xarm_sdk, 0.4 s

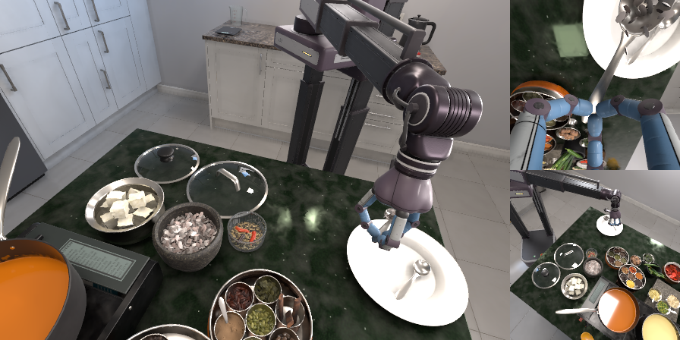R 501 850 180, 16 16 -97, -23 97 12, 5, tips 0 -12 133, 9 5 132, -9 5 132. Camera 863 977 588, -39 -65 -66, -88 47 5
arm.set_servo_cartesian([500.5, 849.9, 179.5, 173.0, 10.9, -168.0])
arm.set_gripper_position(31)
arm.move_thumb(0.0, -11.7, 132.7)
arm.move_index(8.7, 5.1, 132.0)
arm.move_middle(-8.8, 5.0, 131.7)

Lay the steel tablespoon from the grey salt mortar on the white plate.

arm.set_servo_cartesian([466.5, 864.2, 174.3, 185.8, 3.0, -169.6])
arm.set_gripper_position(24)
arm.move_thumb(0.0, -10.1, 131.6)
arm.move_index(8.3, 4.5, 132.5)
arm.move_middle(-9.3, 4.7, 131.9)
